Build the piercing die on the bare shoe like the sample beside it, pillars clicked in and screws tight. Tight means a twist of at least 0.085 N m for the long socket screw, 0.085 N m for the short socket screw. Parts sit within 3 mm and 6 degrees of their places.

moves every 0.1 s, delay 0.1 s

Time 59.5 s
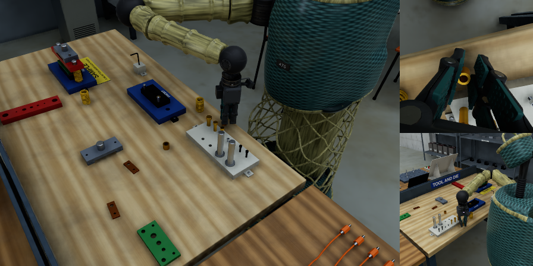C543 R527694484500600500510500401017e438632565

R476469511501514500500e496485533
R467475515500517500500e497488543
R463484517500518500500e498493548
R460489517500519500500e500495549
R460492517501519500500e501498547
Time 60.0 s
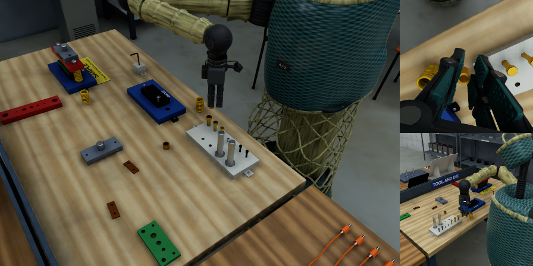C543 R513680490500600500485500401017e437625584

R459494518501519501500e503500545
R459495518500518501500e505501544
R460495518500518501500e506502541
R460496518500519500500e508502538
R460496517500519500500e508502538
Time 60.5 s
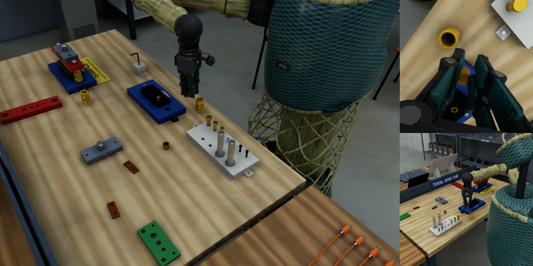C543 R491677500500600500452500412017e439625609

R459495518500519501500e509502534
R459495518501519501500e508503532
R461498517501517501500
R467506514500513501500
R475515511500509501500
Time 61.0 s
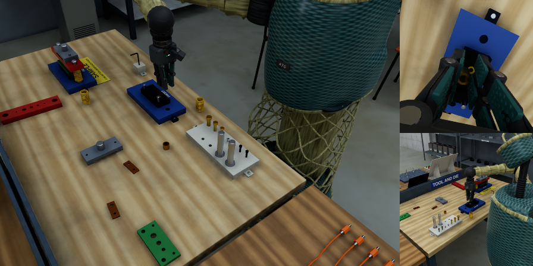C543 R469675510500600500425500434017e444627627

R487519506
R496518502
R501510500500501500500
R502503499
R501500499500500500500
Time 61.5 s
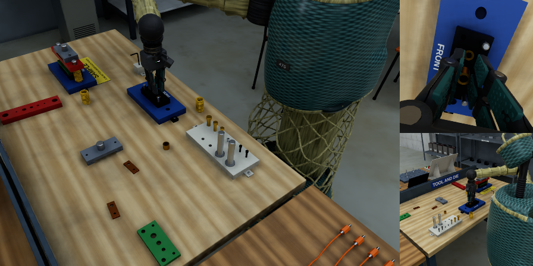C543 R462683514500600500419500441017e446629633

hold
hold
R500502500
R500505499
R500506499e500505498
R501505499e499505500
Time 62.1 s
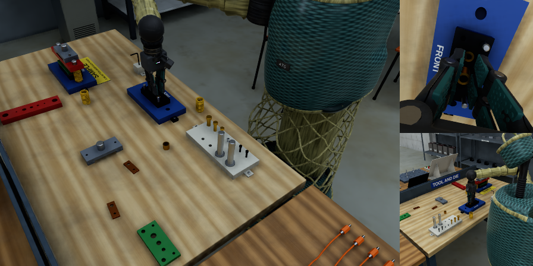C543 R462684513500600500419500441017e445630632

R501504500
R500504500
hold
hold
hold
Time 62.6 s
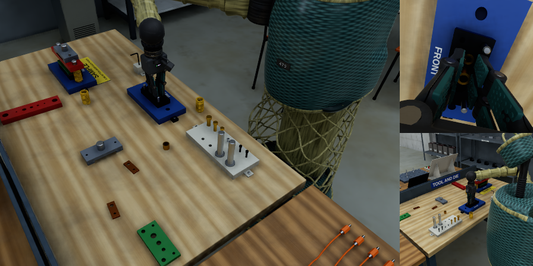C543 R462686513500600500419500441017e445631632

R500505500
R500508500
R500508500
hold
hold
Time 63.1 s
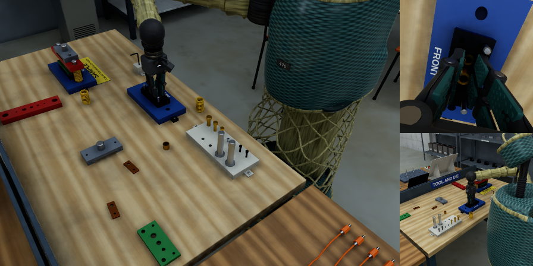C543 R462687513500600500419500441017e445631632

hold
R500505500
R501503500
R501500500
R501498500
R501497500
hold
R501499500
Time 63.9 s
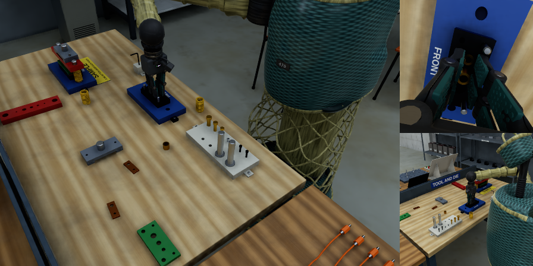C543 R462687513500600500419500441017e445631632

R501500500
R501502500
R501504500
R501505500
R500500500
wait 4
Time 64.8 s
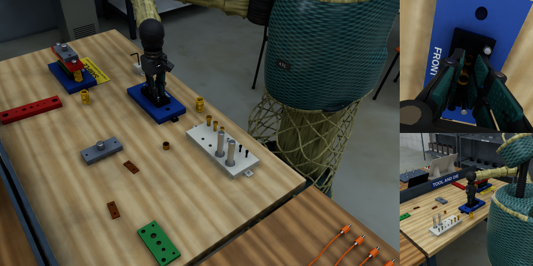C543 R462687513500600500419500441017e445631632

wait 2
R500501499
hold
R501501499
hold
R502501500
hold
R501501501
hold
R500501501
R499501500
hold
R499501499
R500501498
R500501499
R501502500
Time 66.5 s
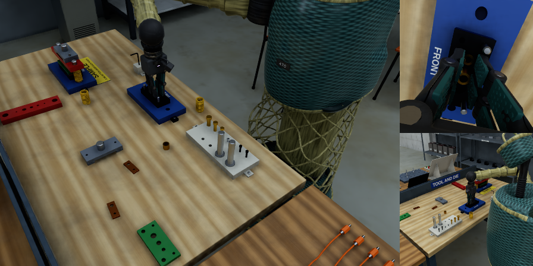C543 R462687513500600500419500441017e445631632

R501503500
R501504500
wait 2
R500503499500507500500
R499503499500514500500
R498503499500517500500
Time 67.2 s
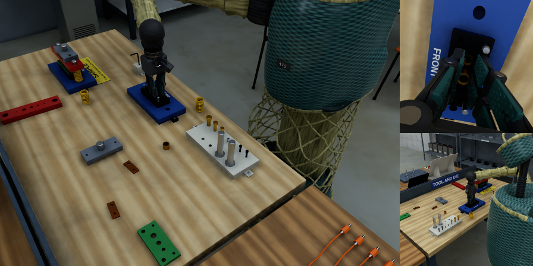C543 R462687513499600500415500447017e445630632

R498503499500518500500
R498503499499518500500e500505501
R498503499499517500500
R499503500500511500500
R500503500500505500500
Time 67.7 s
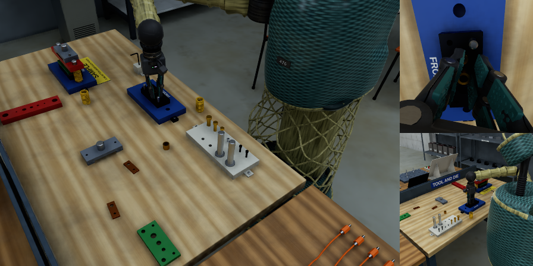C543 R461687513500600500404500474017e445631632

hold
hold
R501505500500494500500
R502506500500487500500
R502506500500483499500
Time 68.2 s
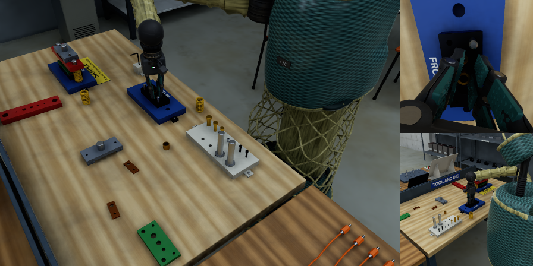C543 R461687513499600500405499470017e445631632

R502506501500482499500
R502506501500481500500
R502506501500482500500e500506502
R501505501500488499500e501505502
hold
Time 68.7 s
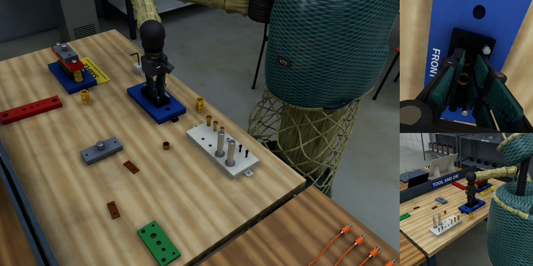C543 R462688513499600501418499442017e445631632

hold
hold
R500502500
R500500500
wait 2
R501500500500500500510
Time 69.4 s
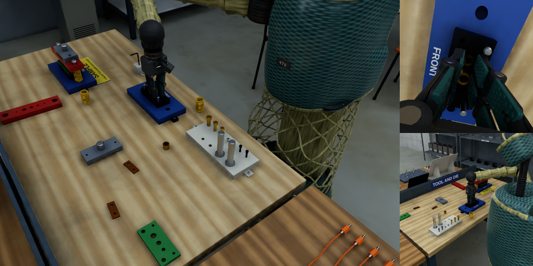C543 R462688513500600500419500441017e445631632

hold
hold
hold
R500497499
R500493500
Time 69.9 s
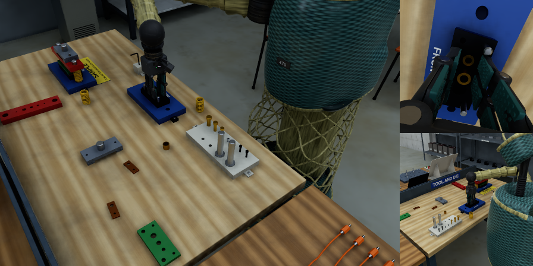C543 R462688513500600500419500441027e445631632

R501492500
hold
hold
R500500499
hold
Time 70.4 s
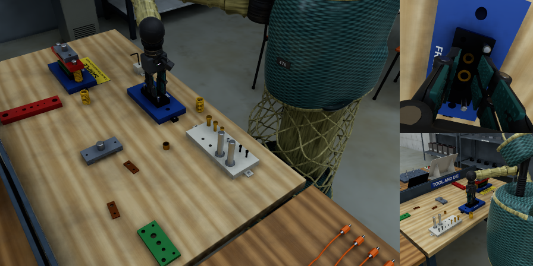C543 R462685513500600500419500441027e445630632

hold
R500499500500500500473
hold
hold
hold
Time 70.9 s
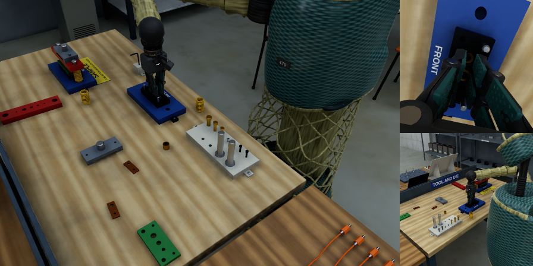C543 R462685513500600500419500441001e445630632

hold
R501502500
R501504500
R501506500
R500508499
